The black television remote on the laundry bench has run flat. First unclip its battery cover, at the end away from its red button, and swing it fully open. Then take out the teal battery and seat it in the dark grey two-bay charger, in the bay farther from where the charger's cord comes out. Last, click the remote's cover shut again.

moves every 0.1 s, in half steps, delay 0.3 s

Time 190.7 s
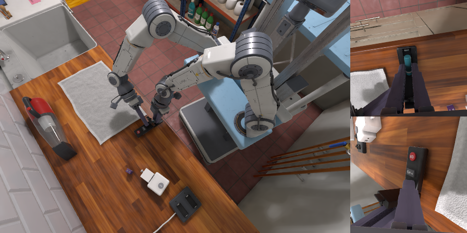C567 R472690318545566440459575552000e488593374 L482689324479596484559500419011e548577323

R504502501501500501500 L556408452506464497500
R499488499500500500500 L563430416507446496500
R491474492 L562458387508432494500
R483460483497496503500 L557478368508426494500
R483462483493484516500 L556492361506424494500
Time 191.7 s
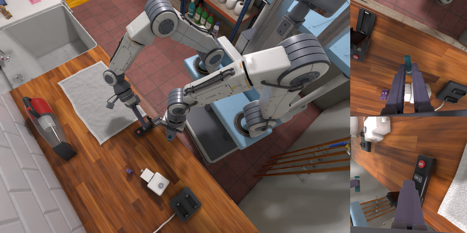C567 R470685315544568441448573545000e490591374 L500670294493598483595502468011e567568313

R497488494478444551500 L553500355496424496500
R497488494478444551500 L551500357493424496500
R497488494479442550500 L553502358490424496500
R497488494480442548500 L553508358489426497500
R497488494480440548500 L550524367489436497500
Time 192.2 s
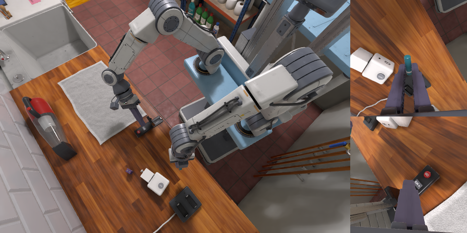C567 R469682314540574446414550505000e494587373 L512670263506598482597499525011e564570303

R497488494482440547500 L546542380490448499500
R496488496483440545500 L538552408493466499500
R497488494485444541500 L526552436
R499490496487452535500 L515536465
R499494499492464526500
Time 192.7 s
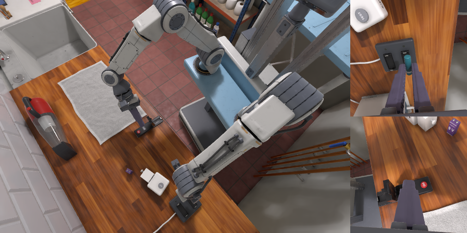C567 R468680313536579451408521467000e497585372 L521674240515597481580500560011e560574293

R499496499494478517500
hold
hold
R500500500500498500500
hold
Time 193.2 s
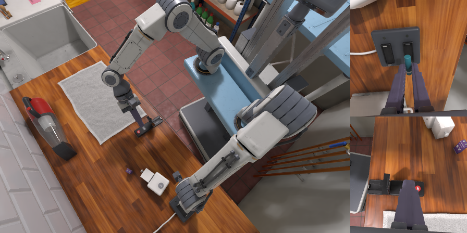C567 R468678312532583454419500442000e500583372 L523680233516597480577500564011e558577287

hold
L500516503
L499532504
L497540506
L499536504
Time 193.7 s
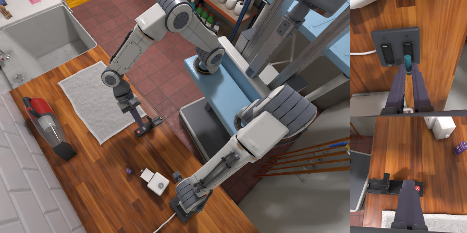C567 R468678312533583455419500441000e500584371 L523680233516597480577500564011e558577287

L500530503500502500500
L501526501
L500524500
L500522500
L499520501
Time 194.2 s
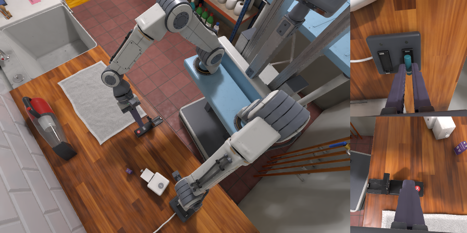C567 R468678312533583455419500441000e500584371 L523687234516597480577500564011e555579285

hold
L500514503
hold
L501510501
hold
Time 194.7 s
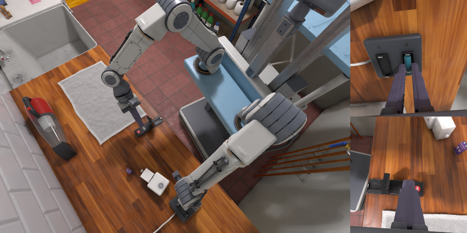C567 R468678312533583455419500441000e500584371 L523689234516597480577500564011e554580284

hold
L501506501501500499510
L501504501501500499507
L500500500
L500496500
L500484500
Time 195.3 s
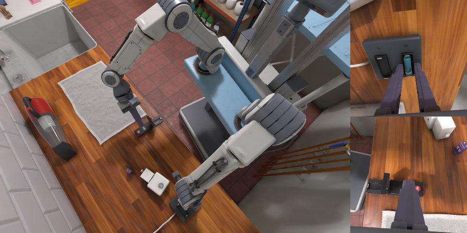C567 R468678313533583455419500441000e500584371 L523690234517597480577500564019e554580284

L500470500
L503470494
L507480490
hold
hold
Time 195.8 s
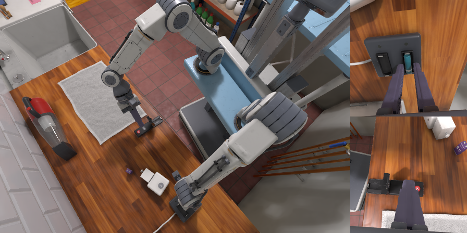C567 R468678312533583455419500441000e500584371 L523686234517597480577500564018e555579285

hold
hold
L500500500500500500482
hold
hold
hold
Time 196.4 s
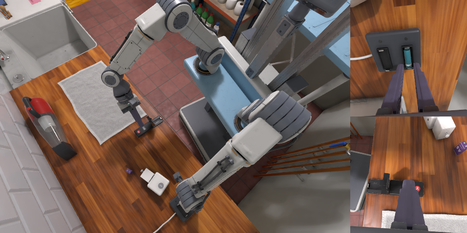C567 R468678312533583455419500441000e500584371 L524685233517597480577500564018e556579285

hold
L501508501
L501516501
L501522501
L501522501
L501520501
L503524503
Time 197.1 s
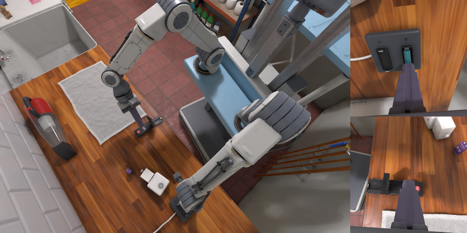C567 R468678312533583455419500441000e500584371 L524686233517597480577500564000e555579285

L503522503
hold
hold
hold
R516500510 L501508501
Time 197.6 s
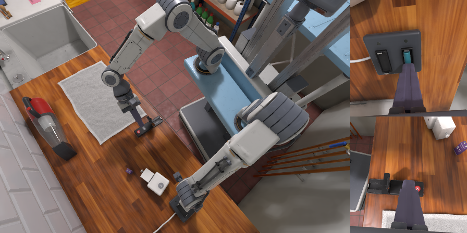C567 R468678313533583455419500441000e500584371 L524688233516596479577501564000e555579284

R533500521 L500492500500500500500
R550498532 L500470500
R558500541 L501446501
R560512542 L507418510
R560526542 L516404521
R553542538 L526398531
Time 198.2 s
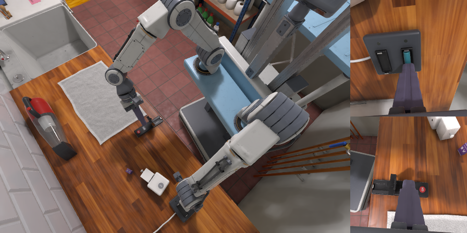C567 R473678316533583455419500441000e504580374 L524686233516596479577501564000e556578286

R544550532 L531400537
R533552524 L530414535
R523544517 L524432530
R513530510 L516458518
R506516506
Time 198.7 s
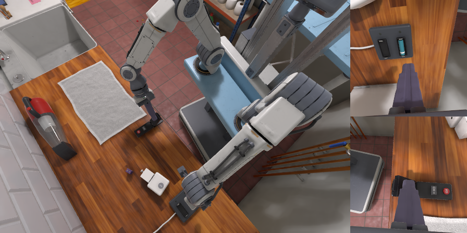C567 R483683323533583454419500441000e507578376 L527669237516596479577501564000e564572293

hold
hold
hold
R503508503
R506516503
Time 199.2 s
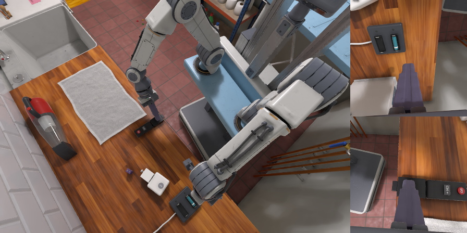C567 R486689325533583455419500441000e505579376 L530661241516596479577501564000e570569299

R507522504
R504522504
R506526506501498499500
R506530506
hold
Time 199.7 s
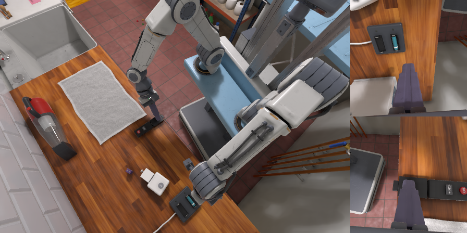C567 R486690325533583454419499441000e505579375 L530660241516596479577501564000e570569299

R506528506
hold
hold
R503506503503500500500
R501484501500500500500
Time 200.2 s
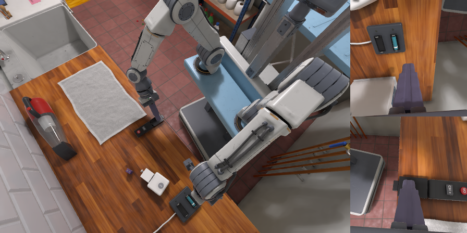C567 R486691325533582453419499441000e504580375 L530661241516596479577501564000e570569299

R500458500
R501436499
R499442499 L500498500
hold
hold
hold
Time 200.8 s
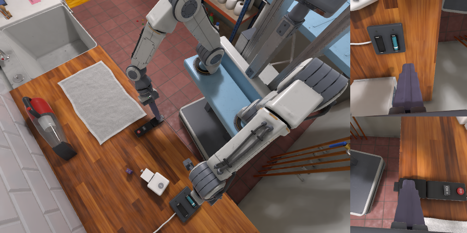C567 R486686325533581453419499441000e507578377 L530660241516596479577501564000e570569299

hold
hold
R509484508500500500540 L500500500500500500540
R517466517500500500540 L500500500500500500540
R527446530500500500540 L500500500500500500540
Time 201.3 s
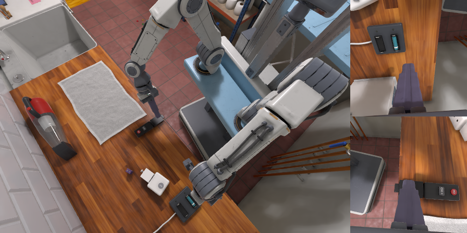C567 R486682325533582453419499441000e509576378 L530660241516596479577501564000e570569299

R533434535500500500540 L500500500500500500540
R533436535 L500500500500500500540
R527448530
R517468520
hold
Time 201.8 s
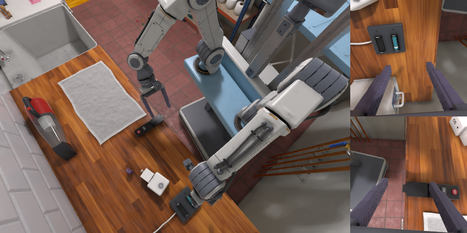C567 R491672330533582453419499441079e519571384 L530660241516596479577501564080e570569299

hold
hold
hold
hold
hold
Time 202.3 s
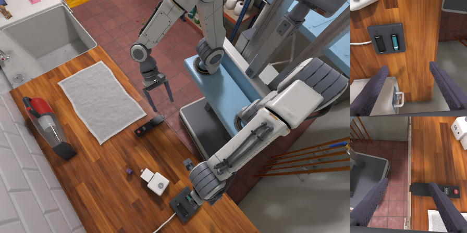C567 R493668333533582453419499441079e523569387 L530660241516596479577501564080e570569299

hold
hold
hold
hold
hold
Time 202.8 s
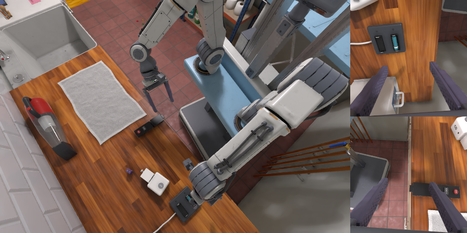C567 R493668333533582453419499441079e523569387 L530660241516596479577501564080e570569299

hold
hold
hold
hold
hold
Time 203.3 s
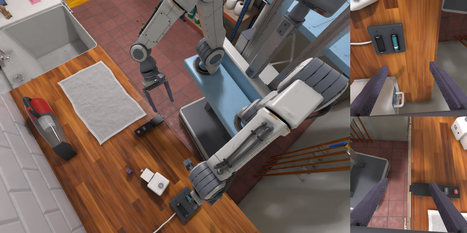C567 R493668333533582453419499441079e523569387 L530660241516596479577501564080e570569299

done
